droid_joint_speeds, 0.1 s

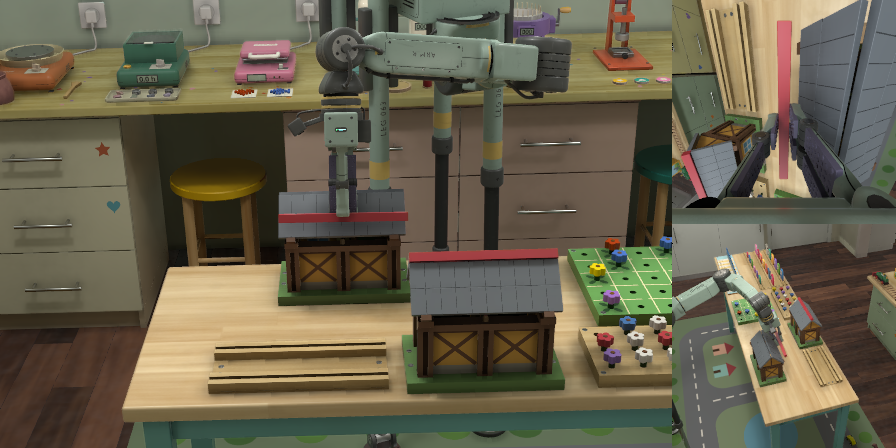R joints 1 104 79 96 93 94 15, 620 -428 179, 30 -13 -95, -87 36 -33, 13. Torso joints 586. Base. Camera 2033 -976 831, -85 32 -41, 37 93 -3

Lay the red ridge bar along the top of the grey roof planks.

[-0.20, 0.24, -0.13, 0.76, 0.34, -0.07, -0.55, 1.00, 0.000, 0.000, 0.000, 0.00]
